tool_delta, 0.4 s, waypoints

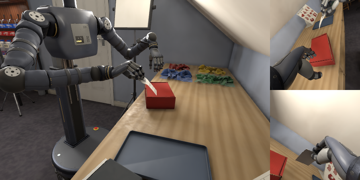R 32 217 684, 85 51 -12, 50 -86 -7, 0, tips 15 38 124, 21 49 125, 4 51 124, -12 47 121, -28 49 109. L 122 258 994, -6 100 -7, -33 4 94, 62, tips 15 -8 125, 21 -85 125, 4 -86 125, -13 -86 122, -28 -88 109. Base. Camera 1177, 0 39 92, 100 0 0

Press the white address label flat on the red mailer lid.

R567513530498507496501t501504498i500495498m500498499 L488492496494496501501t500500500i500500500m500500500r500500500 B500500500
